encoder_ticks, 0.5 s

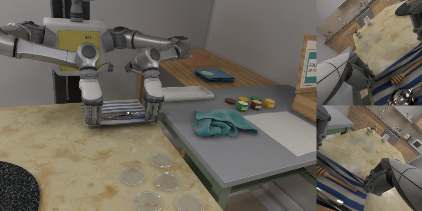R joints 91 48 -84 111 58 -80 96, 686 -75 800, 0 0 -100, 99 -13 0, 0, tips 17 42 134, 25 53 135, 6 53 135, -11 51 131. L joints 82 54 -76 108 58 -69 71, 715 127 799, 0 0 -100, -99 14 0, 0, tips 17 -41 134, 25 -54 135, 6 -52 135, -11 -51 132. Torso joints 464. Base. Camera 1417 -284 1245, -76 48 -44, 48 87 13
3083,2592,1088,3313,2709,1141,3136,0,17,42,134,25,53,135,6,53,135,-11,51,131,2985,2666,1186,3280,2707,1257,2851,0,17,-41,134,25,-54,135,6,-52,135,-11,-51,132,464,0,0,2048

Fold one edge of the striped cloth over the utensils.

3074,2595,1085,3306,2700,1150,3129,0,19,61,127,22,42,131,6,48,133,-11,51,131,2982,2651,1183,3264,2701,1260,2852,0,19,-60,127,22,-42,130,6,-46,132,-11,-52,132,464,0,0,2048
